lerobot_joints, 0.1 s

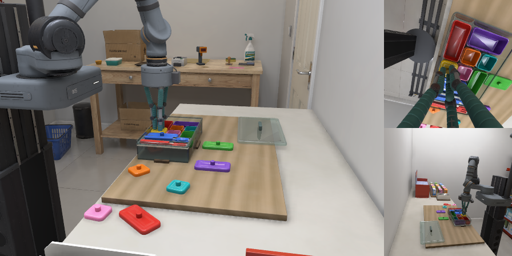R joints 42 -94 34 128 -5 21 76, 356 129 74, 0 0 -100, 49 87 0, 11. Torso joints 863. Base. Camera 644 -830 409, -17 93 -33, 98 18 0
{"j1.pos": 41.8, "j2.pos": -94.4, "j3.pos": 33.7, "j4.pos": 128.2, "j5.pos": -4.7, "j6.pos": 20.9, "j7.pos": 76.1, "grip.pos": 9, "t1.pos": 862.9, "forward.pos": 0.0, "left.pos": 0.0, "turn_left.pos": 0.0}

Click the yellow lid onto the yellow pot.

{"j1.pos": 42.2, "j2.pos": -94.6, "j3.pos": 33.9, "j4.pos": 128.6, "j5.pos": -4.5, "j6.pos": 20.3, "j7.pos": 76.1, "grip.pos": 0, "t1.pos": 862.9, "forward.pos": 0.0, "left.pos": 0.2, "turn_left.pos": 0.0}
